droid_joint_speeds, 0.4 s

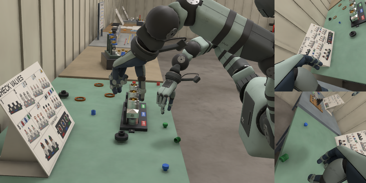R joints 145 48 55 127 39 -18 -60, 411 -108 116, 0 -1 -100, 52 85 -1, 19, tips 12 17 104, 13 62 106, 5 36 62, -8 34 55. L joints 162 35 28 65 59 -62 -90, 504 347 315, -1 0 -100, -82 57 1, 66, tips 13 0 105, 20 -79 106, 5 -78 106, -8 -34 55. Torso joints 621. Base. Camera 409 1093 547, 10 -95 -29, -99 -12 5

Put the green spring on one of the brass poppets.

[-0.26, -0.11, 0.08, 0.02, -0.29, -0.37, -0.78, 0.74, 0.000, 0.000, 0.000, 0.000, 0.000, 0.000, 0.000, 0.000, 0.000, 0.000, 0.000, 0.000, 0.00, 0.01, 0.00, 0.01, 0.00, 0.01, 0.00, 0.18, 0.000, 0.000, 0.000, 0.000, 0.000, 0.000, 0.000, 0.000, 0.000, 0.000, 0.000, 0.000, 0.002, 0.000, 0.000, 0.000]
